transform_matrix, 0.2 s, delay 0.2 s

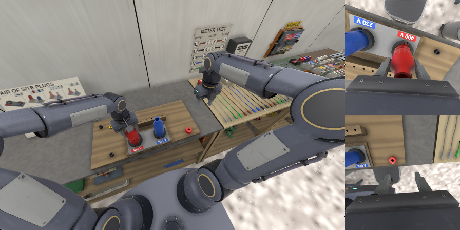R 370 -312 249, 0 0 -100, 0 -100 0, 63. L 408 78 140, 0 0 -100, -21 98 0, 58. Base. Camera 42 -26 678, 58 -21 -78, -34 -94 0
right matrix: 1.000 0.004 -0.001 0.370 0.004 -1.000 -0.001 -0.312 -0.001 0.001 -1.000 0.249; gripper: 0.063
left matrix: -0.977 -0.213 -0.003 0.408 -0.213 0.977 -0.001 0.078 0.003 -0.001 -1.000 0.140; gripper: 0.058
base: 0.000 0.000 0.000

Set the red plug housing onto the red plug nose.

left matrix: -0.969 -0.247 0.003 0.408 -0.247 0.969 -0.004 0.078 -0.002 -0.004 -1.000 0.139; gripper: 0.073
